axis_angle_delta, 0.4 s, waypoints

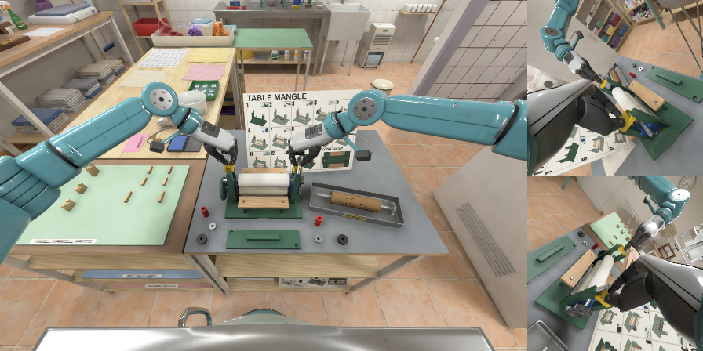R 500 -100 195, 17 4 -98, 8 100 5, 0, tips 15 37 124, 17 55 125, 6 45 63. L 503 101 197, 16 -9 -98, 13 99 -7, 0, tips 16 -38 124, 16 -56 125, 6 -45 63. Base. Head 0 50. Camera 116 0 596, 64 0 -77, 0 -100 0

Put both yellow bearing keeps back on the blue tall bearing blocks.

right position: 0.0 0.0 -1.0; rotation: -0.03 -0.99 0.14 0.1; thumb: 0.2 1.0 -0.3; index: 0.1 -0.9 -0.3; middle: 0.0 0.0 0.0
left position: 0.0 0.0 -1.0; rotation: 0.69 -0.08 0.72 0.1; thumb: 0.1 -0.9 -0.3; index: 0.1 1.1 -0.3; middle: 0.0 0.0 0.0
head: -0.1 0.0
